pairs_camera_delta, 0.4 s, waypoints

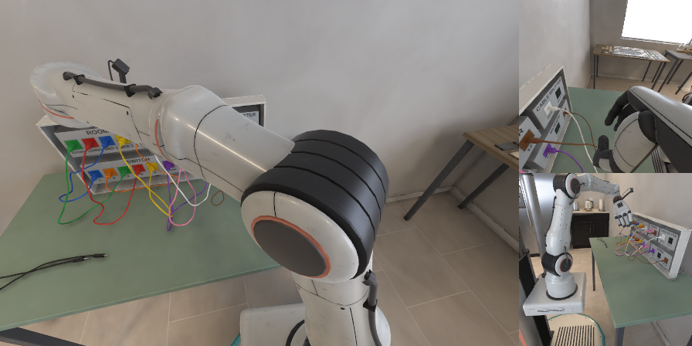R -171 -59 599, -2 31 95, 100 5 0, 12, tips 25 42 154, 25 90 157, 9 61 105, -14 57 93, -30 56 85. Base. Camera 660, 0 -72 -70

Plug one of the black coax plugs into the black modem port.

position x=+0 y=+0 z=+0 rotation rx=-0.1 ry=-0.6 rz=-0.4 grip=-1 thumb thumb_x=+0 thumb_y=+0 thumb_z=+0 index index_x=+0 index_y=-1 index_z=+0 middle middle_x=+0 middle_y=+0 middle_z=+0 ring ring_x=+0 ring_y=+0 ring_z=+0 little little_x=+0 little_y=+0 little_z=+0 | base forward=-22 left=+93 turn_left=-0.1
